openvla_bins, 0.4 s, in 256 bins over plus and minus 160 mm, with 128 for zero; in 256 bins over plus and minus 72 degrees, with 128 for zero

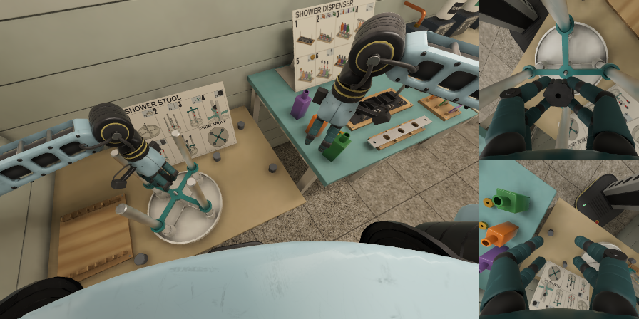R 207 -62 463, 0 50 87, -55 72 -42, 44, tips 18 -30 131, 19 30 131, -19 30 131, -19 -30 131. L -222 62 528, 14 59 79, -89 -28 36, 21, tips 19 18 131, 19 -20 131, -19 -18 131, -19 19 131. Base. Camera 747, 0 -50 -87

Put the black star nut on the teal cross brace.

128 128 128 128 128 128 100 128 128 128 128 128 128 128 128 128 128 128 128 128 148 161 128 128 128 15 128 128 128 128 128 128 128 128 128 128 128 128 128 128 128
